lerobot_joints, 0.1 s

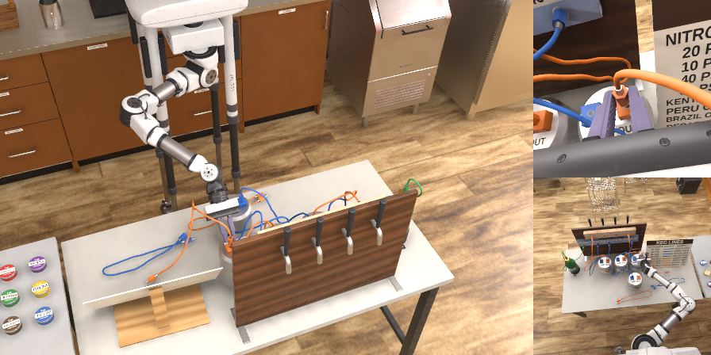R joints 62 96 -103 101 -136 40 67, 917 -116 971, 81 0 -59, 0 -100 0, 17. Torso joints 677. Base. Camera 2066 -445 2450, -66 26 -71, 36 93 1
{"j1.pos": 62.1, "j2.pos": 96.4, "j3.pos": -103.3, "j4.pos": 101.0, "j5.pos": -136.4, "j6.pos": 40.1, "j7.pos": 66.7, "grip.pos": 16, "t1.pos": 677.0, "forward.pos": 0.0, "left.pos": 0.0, "turn_left.pos": 0.0}

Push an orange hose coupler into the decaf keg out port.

{"j1.pos": 62.1, "j2.pos": 95.7, "j3.pos": -103.5, "j4.pos": 100.9, "j5.pos": -137.2, "j6.pos": 40.1, "j7.pos": 66.9, "grip.pos": 0, "t1.pos": 677.0, "forward.pos": 0.1, "left.pos": 0.0, "turn_left.pos": 0.0}
